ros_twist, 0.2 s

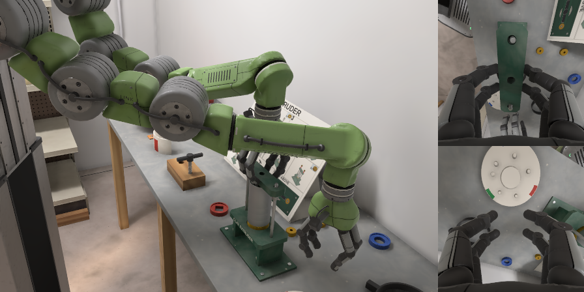R 682 -227 162, 0 0 -100, -80 60 0, 41, tips 19 -29 147, 18 28 146, -18 29 147, -18 -28 147. L 554 -34 234, -1 0 -100, 88 48 -1, 34, tips 19 25 146, 18 -25 147, -18 -25 146, -18 25 146. Base. Camera 471 -903 756, -2 89 -46, 100 4 2

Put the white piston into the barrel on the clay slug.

right_twist: {linear: {x: 0.000, y: 0.000, z: 0.000}, angular: {x: 0.00, y: 0.00, z: 0.00}}
right_gripper: {position: 0.041}
right_thumb: {thumb_x: 0.000, thumb_y: 0.000, thumb_z: 0.000}
right_index: {index_x: 0.000, index_y: 0.000, index_z: 0.000}
right_middle: {middle_x: 0.000, middle_y: 0.000, middle_z: 0.000}
right_ring: {ring_x: 0.000, ring_y: 0.000, ring_z: 0.000}
left_twist: {linear: {x: -0.001, y: 0.003, z: -0.027}, angular: {x: 0.00, y: 0.00, z: 0.00}}
left_gripper: {position: 0.019}
left_thumb: {thumb_x: 0.000, thumb_y: 0.000, thumb_z: 0.000}
left_index: {index_x: 0.000, index_y: 0.000, index_z: 0.000}
left_middle: {middle_x: 0.000, middle_y: 0.000, middle_z: 0.000}
left_ring: {ring_x: 0.000, ring_y: 0.000, ring_z: 0.000}
cmd_vel: {linear: {x: 0.000, y: 0.000}, angular: {z: 0.00}}
